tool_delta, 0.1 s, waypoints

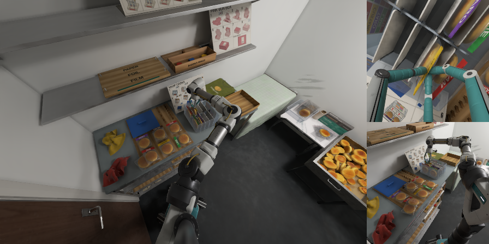R 98 905 771, -4 100 8, -88 0 -47, 3, tips 0 -9 199, 7 4 198, -6 4 199. Base. Head -68 56. Camera 1053, 0 84 55, 100 0 0

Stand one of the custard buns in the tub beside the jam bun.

R501498506500500500497t500502499i499499499m501499499 B500500500 E501500
